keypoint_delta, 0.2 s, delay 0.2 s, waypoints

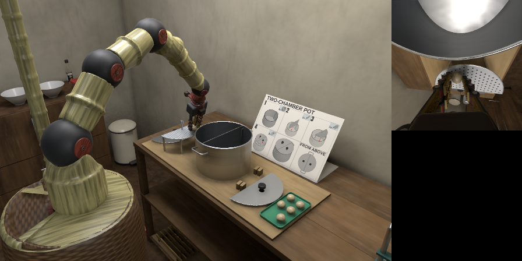R -34 718 1434, -14 90 42, -76 17 -62, 29. Base. Camera 860, -1 46 89, 100 3 0

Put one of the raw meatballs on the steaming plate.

R502500498497501497503499503 B499500500
